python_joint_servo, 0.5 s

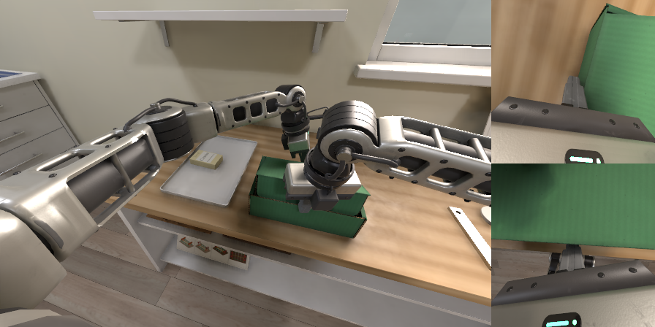R joints 86 19 -82 110 -104 92 68, 401 2 84, 21 8 -97, 35 -94 0, 0. L joints 83 12 -81 54 -85 76 -43, 582 11 53, 5 -37 -93, -99 -13 0, 0. Torso joints 277. Base. Head 20 39. Camera 120 30 402, 73 27 -62, 35 -94 0
right.servo_j([1.493, 0.335, -1.436, 1.912, -1.819, 1.612, 1.191])
right.gripper.move(0.000)
left.servo_j([1.449, 0.208, -1.409, 0.944, -1.488, 1.321, -0.749])
left.gripper.move(0.000)
torso.move(0.277)
base.move(0.000, 0.000, 0.000)
head.move(0.357, 0.673)

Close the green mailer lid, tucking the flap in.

right.servo_j([1.505, 0.349, -1.427, 2.004, -1.831, 1.628, 1.265])
right.gripper.move(0.004)
left.servo_j([1.448, 0.207, -1.410, 0.948, -1.488, 1.322, -0.746])
left.gripper.move(0.003)
